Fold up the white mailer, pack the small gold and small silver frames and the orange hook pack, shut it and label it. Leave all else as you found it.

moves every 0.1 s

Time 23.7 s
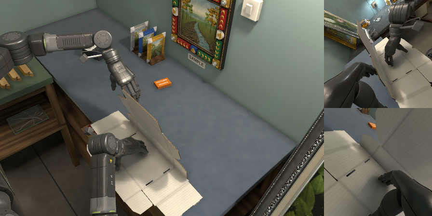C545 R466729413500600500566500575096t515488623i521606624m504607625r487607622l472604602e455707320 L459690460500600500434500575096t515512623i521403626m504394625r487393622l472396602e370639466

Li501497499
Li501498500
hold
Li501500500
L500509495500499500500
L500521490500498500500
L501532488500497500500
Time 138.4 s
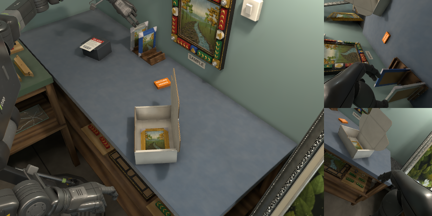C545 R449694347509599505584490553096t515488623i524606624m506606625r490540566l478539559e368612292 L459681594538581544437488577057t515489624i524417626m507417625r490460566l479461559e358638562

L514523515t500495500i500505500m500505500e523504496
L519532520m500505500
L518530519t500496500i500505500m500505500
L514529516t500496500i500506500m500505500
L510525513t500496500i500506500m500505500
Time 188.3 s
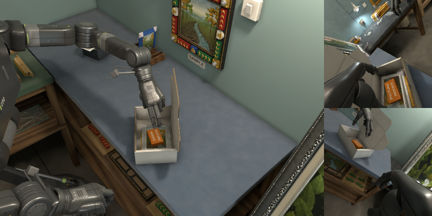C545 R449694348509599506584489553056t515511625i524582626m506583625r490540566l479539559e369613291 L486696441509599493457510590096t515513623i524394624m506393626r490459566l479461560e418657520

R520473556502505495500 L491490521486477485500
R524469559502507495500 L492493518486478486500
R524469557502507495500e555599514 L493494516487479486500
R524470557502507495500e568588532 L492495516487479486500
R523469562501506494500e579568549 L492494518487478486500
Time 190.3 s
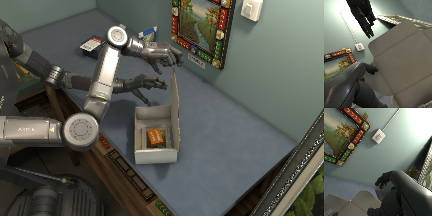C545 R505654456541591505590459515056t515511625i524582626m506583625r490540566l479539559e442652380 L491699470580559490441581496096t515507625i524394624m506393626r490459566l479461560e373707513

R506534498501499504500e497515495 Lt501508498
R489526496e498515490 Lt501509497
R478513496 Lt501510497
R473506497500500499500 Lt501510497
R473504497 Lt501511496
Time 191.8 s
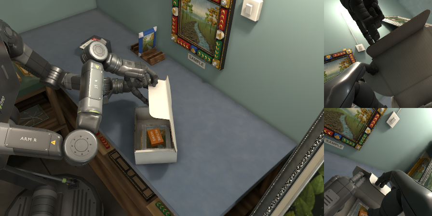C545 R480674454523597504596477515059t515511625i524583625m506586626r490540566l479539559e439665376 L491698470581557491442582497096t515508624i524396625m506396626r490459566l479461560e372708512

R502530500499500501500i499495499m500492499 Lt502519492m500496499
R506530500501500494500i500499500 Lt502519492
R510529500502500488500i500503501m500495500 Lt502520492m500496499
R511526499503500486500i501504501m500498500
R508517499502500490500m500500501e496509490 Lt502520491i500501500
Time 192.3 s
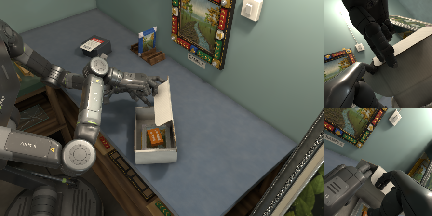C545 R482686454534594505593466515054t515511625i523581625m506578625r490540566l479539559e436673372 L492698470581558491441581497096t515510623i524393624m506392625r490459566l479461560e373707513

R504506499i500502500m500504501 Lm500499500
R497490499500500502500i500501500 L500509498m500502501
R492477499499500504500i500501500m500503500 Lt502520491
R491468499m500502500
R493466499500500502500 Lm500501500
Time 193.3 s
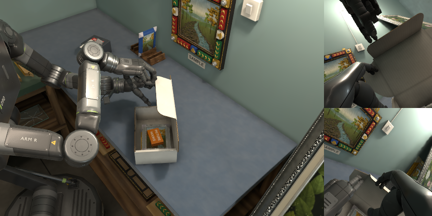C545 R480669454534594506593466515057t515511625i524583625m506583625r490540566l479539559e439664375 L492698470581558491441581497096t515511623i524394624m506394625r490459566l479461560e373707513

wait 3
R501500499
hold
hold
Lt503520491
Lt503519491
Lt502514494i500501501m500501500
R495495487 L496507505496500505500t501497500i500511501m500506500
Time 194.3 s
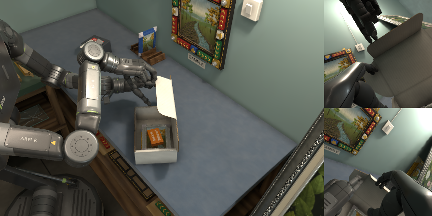C545 R481669454534594506593466515057t515511625i524583625m506583625r490540566l479539559e439664375 L492698470581558491441581496096t515510624i524395624m506394625r490459566l479461560e373707513

R488488467 L491503516488500513500t500488501i500516501m500512500
R492487449505501504500 L488498524483501519500t499489500i500513500m500512500e503471545
R506492440512503508500 L489490525480502522500i500511500m500512500
R521499439518505512500 L493491523480502523500i500506500m500512500
R529504439520506514500 L498491521480502523500t500497498i500506500m500505500
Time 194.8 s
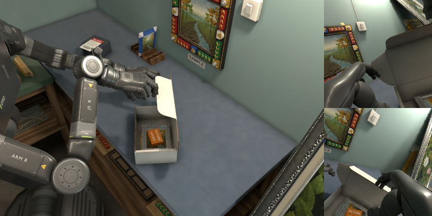C545 R481666433526595517596473508057t515511625i524583625m506583625r490540566l479539559e436669356 L488698479561574472421557480068t515496625i524414625m506412625r490459566l479461560e375695530

R532506441521506515500 L502492520481502522500t500493499m500505500
R534507441521507516500e480511456 L505491520480502522500t500496500m500503500
R533508442522507515500 L506492519480502523500t500499500m500501500
R533508442522507515500 L506492518480502523500t500494500i500503500m500503500r500500499l500500499
R533517448522507515500 L506493518480502523500t500498500i500500501m500501500l500501500
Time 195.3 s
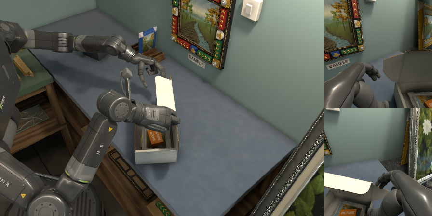C545 R498670404504586551600500491057t515511625i524583625m506583625r490540566l479539559e427674337 L489695488528577443405512470056t515489624i524418625m506417625r490459566l479461559e382680541

R534529458522506515500 L507493518480502522500t500494500i500502500m500503500l500500499
R534543467522506515500 L510493518479502522500t500501500i500499500m500499500l500500501
R534548473521507515500 L515493516479502522500m500499500r500500501l500500501
R530541492517505512500 L528493508484502517500l500500501
R524528519512503508500 L544493498491501510500
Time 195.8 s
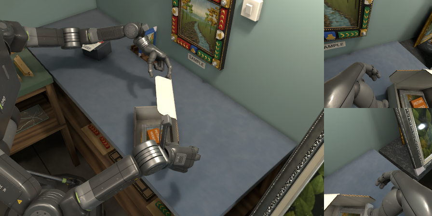C545 R513688394492563577595528487057t515511625i524583625m506583625r490540566l479539559e423680336 L497691494502561421407472475057t515489624i524418625m506417625r490460566l479461560e394673538

R515514530506501504500 L548495480497501504500l500500499
R506505521 L539497462499501501500
R502499517500500500500 L526498451501502500500
R502497527500499499500 L517498449
R502497539 L510498455
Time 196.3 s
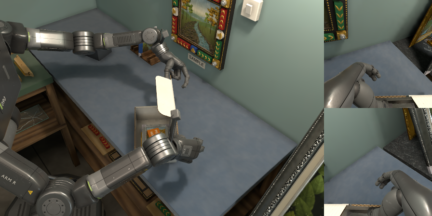C545 R517690406491560579595530488057t515511625i524583625m506583625r490540566l479539559e427681346 L513690475499560420407469479057t515489624i524418625m506417625r490460566l479461559e413668521

R500498541500502500500 L505500461500497500500e508501485
R497500531500508500500 L500500473499492499500e499505497
R494499515501514499500 L496499486499486498500
R491499502502518498500 L492499497499481497500
R490499499502520497500 L490499499499480497500
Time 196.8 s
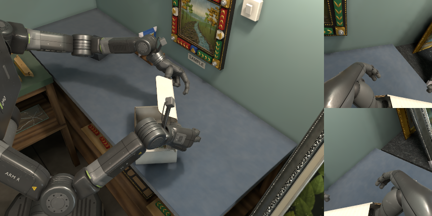C545 R516690416506559580591529471058t515510624i524583625m506583625r490540566l479540559e426684351 L513690467515560421412471461058t515490624i524418625m506417625r490460566l478461559e411671520

R491499499502521497500 L491499500498479497500l501500501
R491499500502521497500l500499501 L491499499497479498500
R491500500503521498500e488516507 L491500499497479498500
R491500501503521498500t502502500l501499501e489515510 L491500498498479498500t502498500l500501501
R491500501503521499500 L491500498498479498500
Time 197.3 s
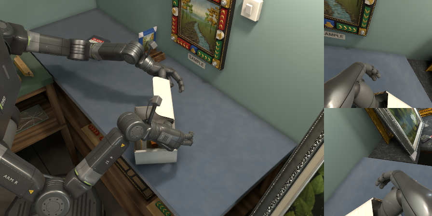C545 R513690415535556575578527444058t513510624i524583625m506583625r490540566l479539560e419692353 L510690467543556429428473436058t514490624i524418625m506417625r491460567l479461560e405678523

R492500502503521499500t503503500 L492500498497479499500
R493500501502517500500 L494500499497483500500
R496499501501510500500t504503500l500499500
R495500487500500500500 L494500513500501500500t503499501e493498512
R490501466499490500500t505502500l500500499 L487501533502510500500e480491533
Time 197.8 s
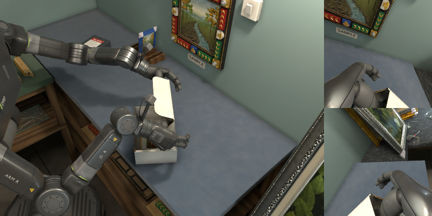C545 R511691412546554570569528433057t515511624i524583625m506583625r490540566l479538560e416696357 L508690470553554434438471427057t516489625i524418625m506417625r491460567l479461560e403682520

R484500450494486499500 L479501548506514500500e472486545
R479498450488485498500t501500500 L473497547512515499500t500499500e471483544
R482496460482486497500t498499500 L477495537518514499500t499500499l500500499e478481534
R488494468478487496500 L484493529523513498500t498501499e488480524
R497493478475487494500t498499500 L494493521526513497500e498480514
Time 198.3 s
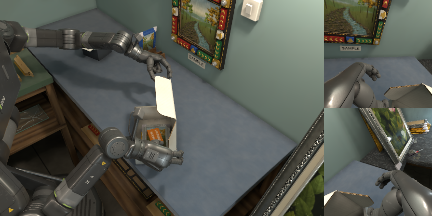C545 R503690392533570564584510446056t516512624i524583625m506583625r490540566l479539559e411692334 L498690489539570440422490438057t515489624i524418625m506417625r491460567l479461560e392674538

R503494487474488494500 L502494514527512497500
R509494495473489494500 L509494506527511497500
R514494500473489494500 L514494501527511497500
R517494504473489493500 L517494496527511497500
R517495506474489493500 L518494496527510497500
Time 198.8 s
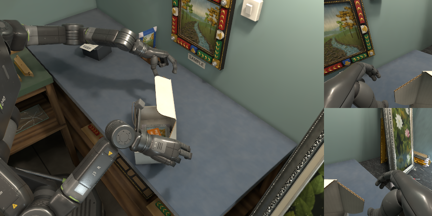C545 R509688390531589534592481465057t515511624i524583625m506583625r490540566l479539559e418683332 L504688492534589469412519456057t515489624i524418625m506417625r491460567l479461559e398667538

R517495507473490493500 L518495495527510496500
R517495507473490493500 L518496495527511496500
R513496506479492495500 L513497496521508497500
L507497497511504498500
R501499500497499499500 L501498500503501499500
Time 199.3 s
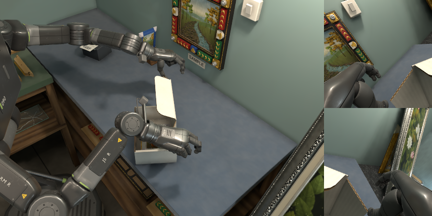C545 R516688391535593509593467486057t515511624i524583625m506583625r490540566l479539559e424677336 L510687491536593494409534476057t515489624i524418625m506417625r491460567l479461559e405664533

hold
L498499500500500500500
hold
hold
R498499500
R498498501
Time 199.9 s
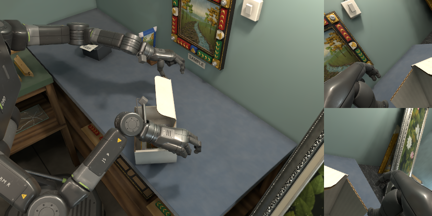C545 R516688391535593509593466485057t515511624i524583625m506583625r490540566l479539559e424678336 L510687491536593494409534476057t515489624i524418625m506417625r491460567l479461559e405664533

hold
hold
hold
R499499503 L500498498
R498499507e502498502 L500498495e503497498
R494499512 L497498489e504498497
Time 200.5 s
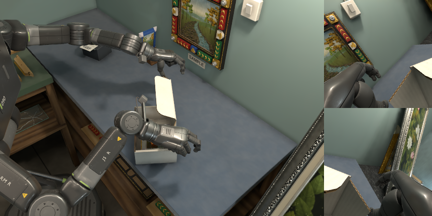C545 R515687393535593509593466485057t515511624i524583625m506583625r490540566l479539559e425677336 L510687490536593494409534476057t515489624i524418625m506417625r491460567l479461559e406664532

R490499516500499500500 L492499484
R485499517 L486500480
R483499517 L482500481
R482499518501499499500 L483500480499501500500
R484500520503496500500 L486499479497504500500t502500501
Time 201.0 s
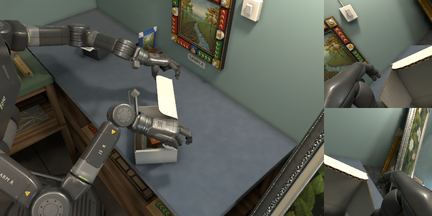C545 R509687401535593510593466487057t514511624i524583625m506583625r490540566l479539559e425679339 L504687481536593493409534476057t512489624i524418625m506417625r491460567l479461559e406665532

R487500521506491500500 L490499477494509499500t503500501
R490498519508486500500t502499501 L493498478492514499500t504500501
R492496515510483501500t503499501 L494497482490517499500t505499500
R493495510511482501500 L495496488488518500500t505499500
R493496508512482502500t503499500 L494496491487518500500t505499500e490493514
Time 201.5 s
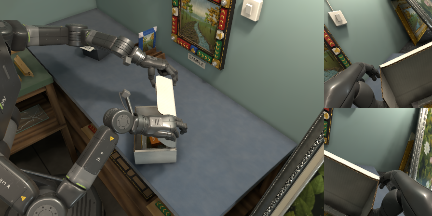C545 R505687409529590531595468505057t514511625i524583625m506583625r490540566l479539559e422681336 L501687472532590471405532494057t514489624i524418625m506417625r491460567l479461559e403666534

R492498507512482502500 L493497492487518501500e491492512
R490503507512482503500t504499500 L490502491488518502500
R487508506512482504500t504499500 L488507492488518503500
R485513505511484505500 L486512492489516503500
R485513504509487504500 L486512493490513502500
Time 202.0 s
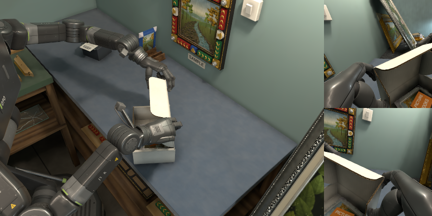C545 R499690413512583554592470526057t515511625i524583625m506583625r490540566l479539559e418680328 L496690468518583448406530515057t516489625i524417625m506417625r491460567l479461559e399664539

R483514504505492502500 L483515494495508501500
R481516502501496500500 L481516496499504500500
R481518502495499497500t502499499 L481519496505501498500t502501500
R483520501492500495500 L484520496509500496500
R488522500490501494500 L488522498511500495500t501501500
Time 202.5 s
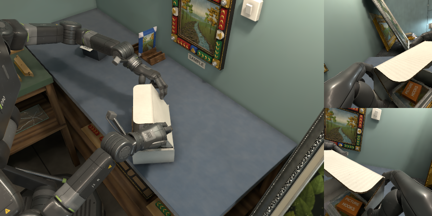C545 R491698414512585551589468532059t516509624i524585625m506583625r490540566l479539559e413683325 L488698466518585451408532522058t516489624i524416625m506417625r491460567l479461559e394667541

R492523499491502494500i500498500 L492522500510499495500
R496517497497505491500t501501501 L496518503504494492500
R499510495503508488500t501502501i499497500m500499500e479521501 L499511505498491488500t500499500i500503500m500501500
R500508495505509489500t500503501i499497500e478522502 L500509505496491488500t499496500i500502500m500502500r500500499
R500509496504507492500t499505500m500498499 L499509503497494491500t499491500i500504500m500504500r500500497l500499498
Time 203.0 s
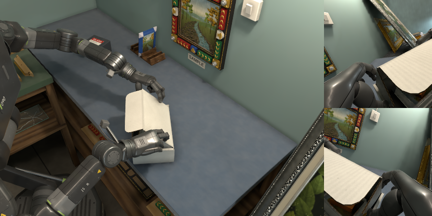C545 R491705412529583548586456524059t516510625i524584625m506584625r490540566l479539559e405691326 L488705468535583456412545514057t515489624i524416625m506417625r491460566l479461559e388677540

R496507498t499509499i500496500m500496499r500501498l500501499 L496507501t500488499i499505500m500506499l501500497
R493505498t500513499i500494500m500494499r500500497l500500497 L492505500t500495500i499503500m500502500r499500497l501500497
R494503499t500508500i500495500r500500497l501500497 L494504500500499500500t500497500i499505500m500504500r499500497l500500498
Rt500504500i500495500r500500497l501500497 Lt500501500i500504500r500500497l500500498
R498500499t500499500i499496500m500496500r500500497 Lt501504501i500503500m500503500l500499498
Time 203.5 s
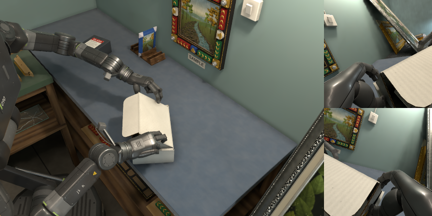C545 R489707412532582548586453522048t515520624i524582625m507583625r490540562l479539556e401694326 L486706468538581456413547512046t515479624i524418626m506418626r490460561l479461555e384681540

Rt500497500i499497500r500500497l500501498 Lt500505501r500499499l500499499
Rt500496500i500498500m500497500r500501498 Lt500506501i500502500l500500501
Rr500501500l500501500 L499499500500500500500m500502499r500500501
Rl500500501
R499500499500500500500 Lr500500502l500500501
Rr500500501l500499501
Li500501500
R496485494t500496501i499499500l500500501 Lt501506500m500499500l501500501
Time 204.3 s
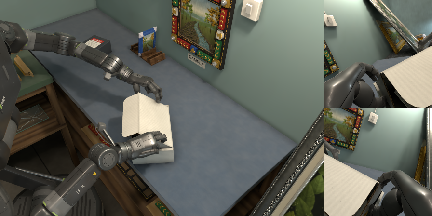C545 R489706412532581548586453522049t515518624i524582626m507583625r490541562l478539556e401694326 L486706468538581455413547512046t515480624i524418626m506419625r490459563l478460556e384681540

R491463487498501501500m500498500r500500501 Lt501509500i500499500m500498500r500500502l501500502
R486444486495501501500t500498500i500498500m500497500l501500501 Lt500510500i500498500m500496500l500500502
R480438492492501502500t500496500i500502500m500502500r500500502l500500502 Lt500510500i500498500r500500502l500500502
R475447509488502503500 L499501500t500510500
R471457528485503504500i500502500r500500502l500500502 Lt500511500r500501501
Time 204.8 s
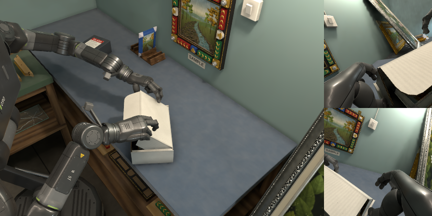C545 R481683410531588537588459525056t515512625i523583626m507582625r490541564l478540558e407685322 L486705468538581455413547512055t515485624i524414626m506415625r490459565l479460559e384681540

R474477546483503505500r500500502 Lt500512500
R482496556482503505500e548494565 Lt500512500
R489512561483503504500l500500501e539495570 Lt500513500
R493518561484503503500 Lt500513500i500502499
R496522545489502502500 Lt500513500
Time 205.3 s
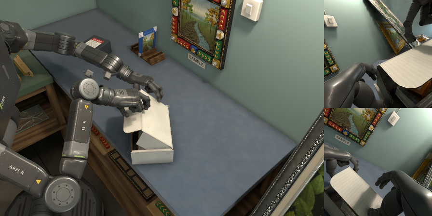C545 R474685436525596511591473530057t515511625i524583626m507583625r490541565l478540559e427683351 L486705468538581455413548512059t516489624i524414625m506415625r490460566l479460559e384681540

R499523522 Lt499513500i499502500
R503523504
R507522498501500499500t501500500 Lt498513499
R512521498501500497500 Lt498513499
R514520499502500495500 Lt498513499
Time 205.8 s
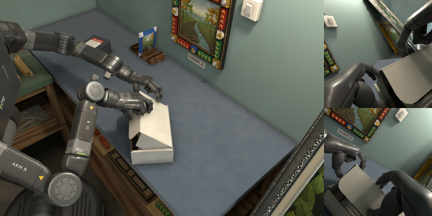C545 R477695439527596509591471530059t516509625i524584625m507583625r490541566l478540559e426686356 L486705468538581455413547512060t515490624i523416625m506415625r490460566l479460559e384680540

R511520499503500492500 Li501499500
R503522498504500490500i500498500 Lt498513499
R497522497504500488500t500504500i500499500r500499502e481516484
R492520497505500487500e480517484 Lt498514499
R493514498504499489500t499505500r499499501
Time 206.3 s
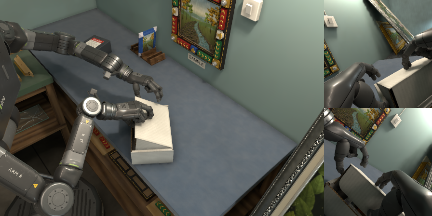C545 R477704439543589514585455528059t516508624i524582626m507583625r490540566l478540559e419692351 L486705468538581455413547512061t515491624i524415625m506415625r490460566l479460559e384680540

hold
Rt499506500 Lt498513499
Lt498512499
Rt499507499 Lt498511499
R498499498500501501500t499504500i500503500m500503500 Lt499504500i500504500m500504500
R490494497498501507500 Lt499495500i500510500m500509500
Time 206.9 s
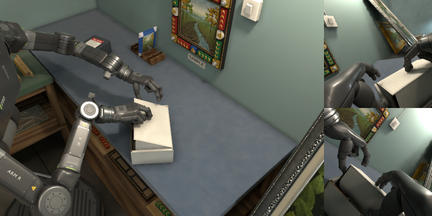C545 R477705439545588515583453528059t515509624i524583626m507583625r490540566l478540560e417694350 L486705468538581455413547512060t515491624i524416625m506416625r490460566l479460559e384680540

R482493497497500512500r501500500 Lt500492500i500512500m500512500
R478500498497499511500 Lt499490500i500511500m500511500
R480512498497499509500t500499500 L501500501t499489500i500505500m500505500
R484520499497500509500t501497500i500497500 L498491507500499499500t499500500i500501500m500501500
R490521499497500509500i500496500m499497500 L493482517501496498500t500489498i499507499m500507498r500500499l500500499
